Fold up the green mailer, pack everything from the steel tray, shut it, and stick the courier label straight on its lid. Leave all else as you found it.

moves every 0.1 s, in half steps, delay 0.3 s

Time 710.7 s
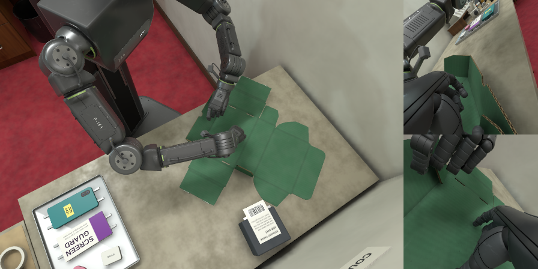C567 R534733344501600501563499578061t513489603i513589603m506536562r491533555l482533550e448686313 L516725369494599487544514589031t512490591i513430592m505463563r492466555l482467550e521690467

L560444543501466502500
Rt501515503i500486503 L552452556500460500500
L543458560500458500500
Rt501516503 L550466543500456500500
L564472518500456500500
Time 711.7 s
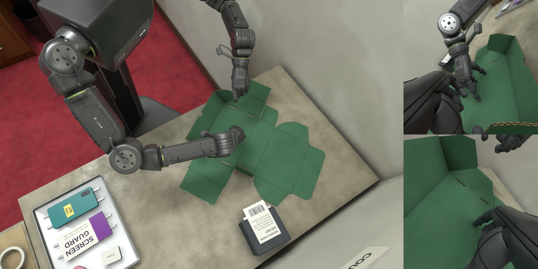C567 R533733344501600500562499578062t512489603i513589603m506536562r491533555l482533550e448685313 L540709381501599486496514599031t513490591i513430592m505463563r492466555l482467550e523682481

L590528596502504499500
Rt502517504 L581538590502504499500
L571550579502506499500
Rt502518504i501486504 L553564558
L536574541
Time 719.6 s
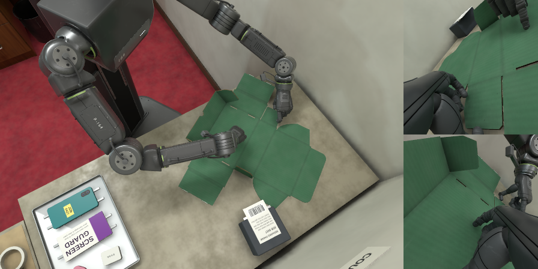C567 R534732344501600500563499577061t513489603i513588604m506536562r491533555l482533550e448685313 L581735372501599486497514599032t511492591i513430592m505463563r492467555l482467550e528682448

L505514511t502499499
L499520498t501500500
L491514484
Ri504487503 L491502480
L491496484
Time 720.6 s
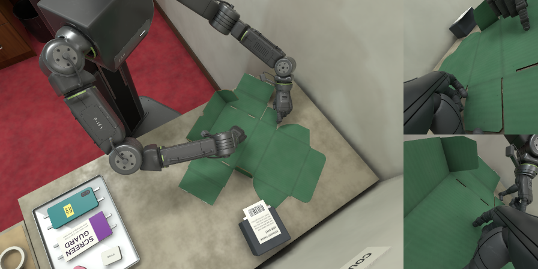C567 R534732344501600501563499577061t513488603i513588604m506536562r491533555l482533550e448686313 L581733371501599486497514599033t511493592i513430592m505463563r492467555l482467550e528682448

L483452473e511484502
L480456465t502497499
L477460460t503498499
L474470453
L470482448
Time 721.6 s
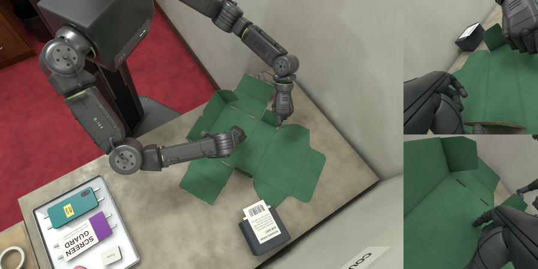C567 R534732344501600501563499577061t512488603i513588604m506536562r491533555l482533550e448685313 L573719358501599486497514599030t514489591i513430592m505463563r492467555l482467550e529679444

L469546446t500502500
Rt501511503 L475552459
L482552471t499501500
L490540483
L497520492
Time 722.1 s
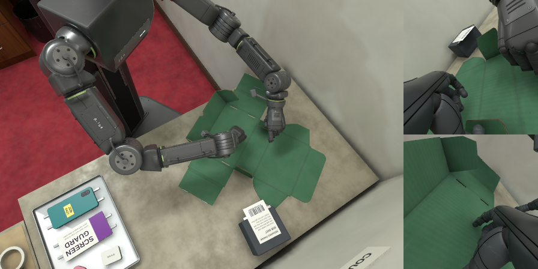C567 R534732344501600501563499577061t512488603i513588604m506536562r491533555l482533550e448685313 L566726345500599486497514599031t514491591i513430592m505463563r492467555l482467550e525681434

L506488508
Ri504487503 L514452527
L526434547
L535436563
L537460562501506494500t501494500i501506500e524482551
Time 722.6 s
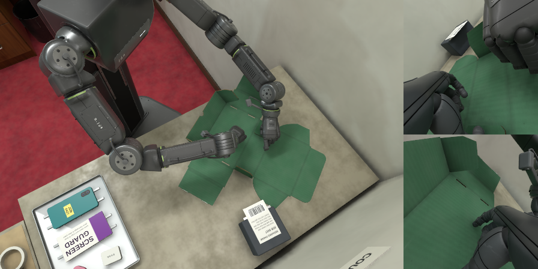C567 R534732344501600501563499577061t513488603i513588604m506536562r491533555l482533550e448685313 L564730342501599486497514599032t513491591i513430592m505463563r492467555l482467550e525682433

L529484548504516485500t501488500i501511500
L522502534507524475500i501511500
L515510524509530471500t501490500i501512500
Ri503488503 L515512521508530470500i501505500
L515514521508530470500i501506500
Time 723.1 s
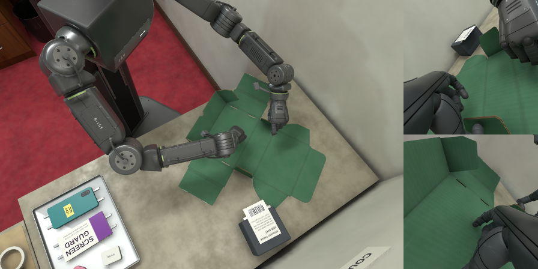C567 R534732344501600501563499577061t513488603i513588604m506536562r491533555l482533550e448686313 L571721354505599487502513599021t513484591i514438592m505463563r492467555l482467550e529679443

L515514521507530468500t501496499i501504499
L515514524507530468500t500502499
Rt501510502 L511514519507524475500t500496497i501510496m500500499r500499499l501500499
Lt501488494i503515492m500500497r500500497l501500498
L502502503501506494500t502484492i503516490
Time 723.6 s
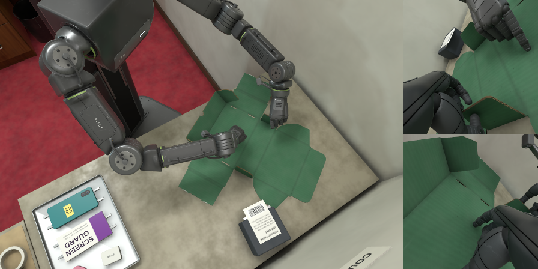C567 R534732344501600501563499578061t512489603i513588604m506536562r491533555l482533550e448685313 L575723359525596489526505596007t514475591i515448592m505463562r492467555l482467550e530678446

R493526500500498503500 Lt502489495i502510495m500500497r500500498l501500498
L500500500t502487495i502509497r500500498l500500498
Lt502486493i502510495m500500497r500500498
Lt502483491i502512493r500500498l500500498
Rt501509502 Lt503482489i503513492m500500497r500500498
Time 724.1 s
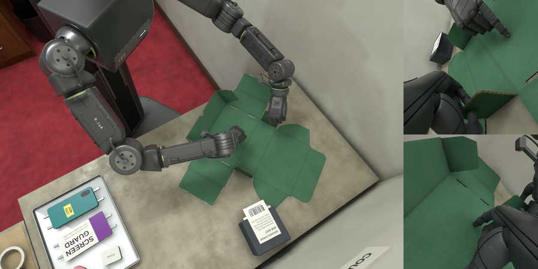C567 R534732344501600501563499578061t512489603i513588604m506536562r491533555l482533550e448685313 L576724360532594488535500594000t515471589i517458587m505463559r492466552l483467547e530678447

Lr500500498l500499498
Lm500500498r500500498
Lm500500498
hold
Ri504487503 Li503514491m500500498r499499499l500499499
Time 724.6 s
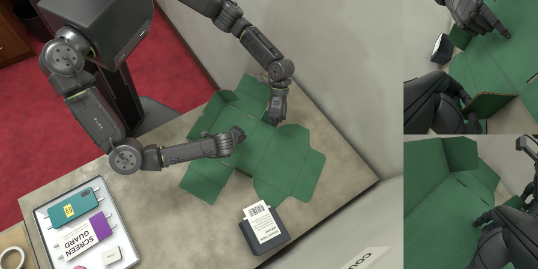C567 R534732344501600500563499578061t512489603i513588604m506536562r491533555l482533550e448685313 L576723360532594488535500594000t514471590i517459589m505462556r492467549l482466544e530678447

hold
Rt502508502
hold
Lm500500499r500499499
hold
hold
Ri505487504
Rt502508502
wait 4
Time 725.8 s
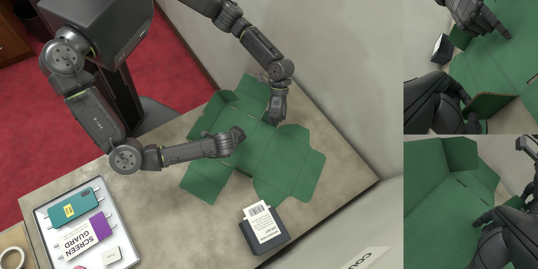C567 R534732344501600501563499578061t513489603i513588604m506536562r491533555l482533550e448685313 L576723360532594487535501594000t514471590i517459589m505462553r491465547l482465543e530678447

Rt501507502
hold
hold
Rt502507502i504488503
hold
Rt502507501
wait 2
Rt502506501
Rt502505501
hold
Rt502506501
L501504502
L496498505
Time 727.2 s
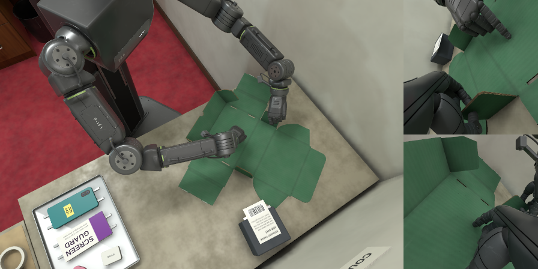C567 R534732344501600500563499578062t513488602i513588604m506536562r491533555l482533550e448685313 L576723360532594487535501594000t514471590i517459589m505462553r491465547l482465543e530678447

L489492508
L479484512
L468480518i503514489r500499500
L462480522
Rt500506501i501487503 L459482525
Ri501487503 L457486526t503479487i504517486
Ri499487502 L454492525
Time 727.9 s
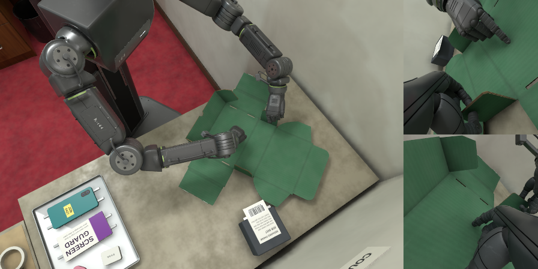C567 R534732344501600501563499578062t514488602i516588604m506536562r491533555l482533550e448685313 L572721363532594488535500594000t514471591i517459590m505462553r492464547l482465543e530679453

L453502524
Ri497487503 L450510523
Ri496487503 L452520522t504481487i504518484
Rt500506501 L455528520502500499500
Rt500506501i496487503 L463534517498500487500
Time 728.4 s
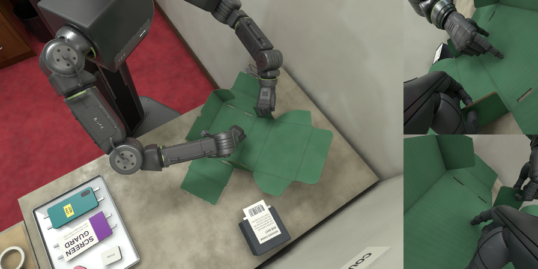C567 R533732345500600501562499578062t513488602i518589604m506536562r491533555l482533550e448685313 L564719368533594487534501594000t513469591i516458591m505462553r492464547l482465543e529681462

Ri496487503 L469536515493500476500
L475536510488500466500
R497514492 L483532507488502466500
R488478486505504497500i497487502 L492526503493502476500
R478438479510504493500t502505501
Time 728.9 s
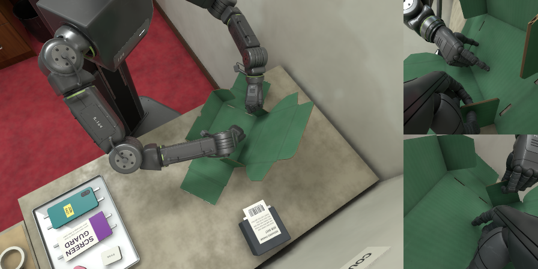C567 R533732345500600500562500579061t512489602i515589604m506536562r491533555l482533550e449685313 L555721372542590485534500594000t512470590i517458591m505462552r492464547l482465543e525684470

R469402473515504490500t502501501 Li504517487
R457384474517502490500t500497501i500507499
R443388475524500488500i501512498
R430400474530496486500t500497500i501511498
R419416472536494484500e409488459
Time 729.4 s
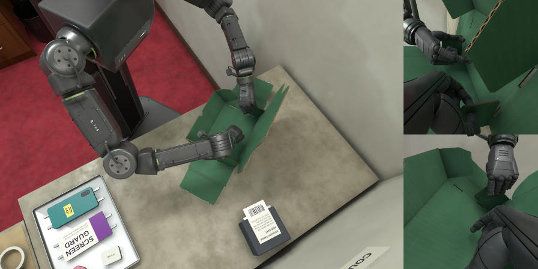C567 R530723342504600505563493577050t513493603i512576606m506536562r491533555l482533550e441683307 L554724372553583480535500594000t512470590i516459591m505462552r492464547l482465543e522686473

R413430471537490483500
R411438472540490484500
R421446475537490486500
R447464484526492491500
R473480493514496495500
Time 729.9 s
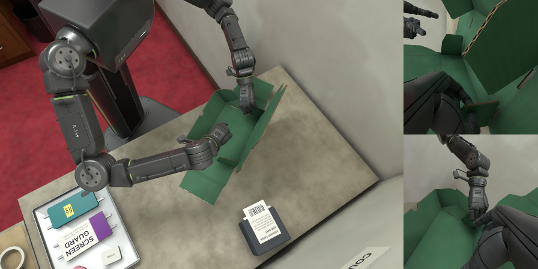C567 R515703337514595527559470575060t513490603i513588604m506536562r491533555l482533550e423681299 L554724372553583480535500594000t512470590i516459591m505462552r492464547l482465543e522687473

R492494499
hold
hold
hold
hold
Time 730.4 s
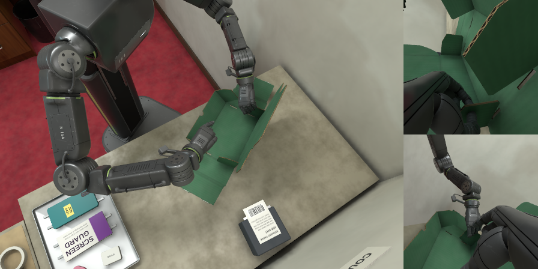C567 R507697334518589541554456572060t513490603i513589604m506536562r491533555l482533550e416681298 L554724372553583480535500594000t512470590i516459591m505462552r492464547l482465543e522687473

R498498504
hold
hold
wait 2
Rt507504502i501504499m500500502
Rt533525500i503510496m499503517r500500509l501500502
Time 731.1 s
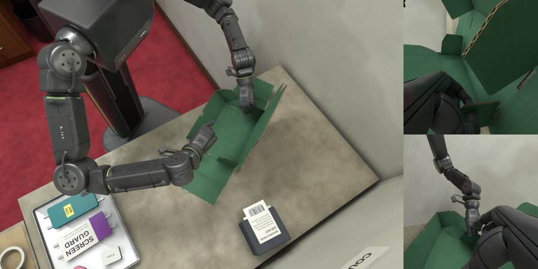C567 R506697335518589541554456572060t513490603i513589604m506536562r491533555l482533550e415681298 L554724372553583480535500594000t512470590i516459591m505462552r492464547l482465543e522687473

Rt549550488i506522487m497532541r498512534l499501516
Rt541571471i508528479m498576532r494551544l492525536
Rt507575460i507520484m499584508r494581523l485560527
Rt487552470m501559486r496576493l486565507
Ri502505495l489544490
Rt489509496i501504496m501509492r500515487l498516490
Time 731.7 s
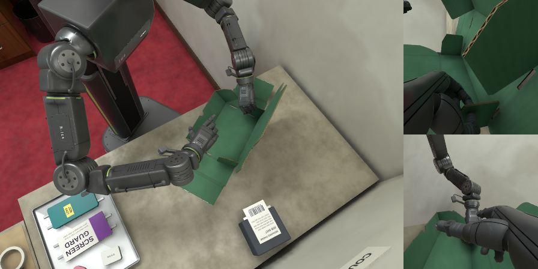C567 R506697335518589541554456572036t568559578i521614589m503602604r486578603l477555586e415681298 L554724372553583480535500594000t512470590i516459591m505462552r492464547l482465543e522687473

Rt493504499m500505495r500505495l499507494
R493518500499500491500t496502499i500500499m500504496l500505495
R485544496496498481500i500500499
R477566492495498469500t499501499i500502497l500502498
R473576490493498463500l500501498
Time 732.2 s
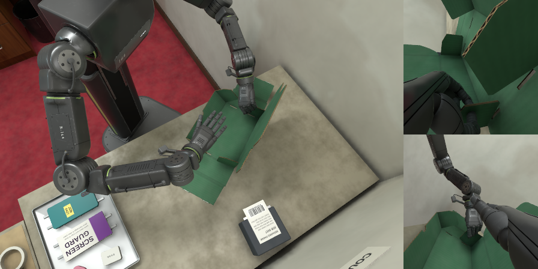C567 R506698335519589541553456572024t547587563i522619584m504628587r485621582l466602573e415681298 L554724372553583480535500594000t512470590i516459591m505462552r492464547l482465543e522687473

R473578490493498463500
R474580491492498464500l500500499
R485582489492498469500l500499501
R497588485493498473500
R510574483502498489500
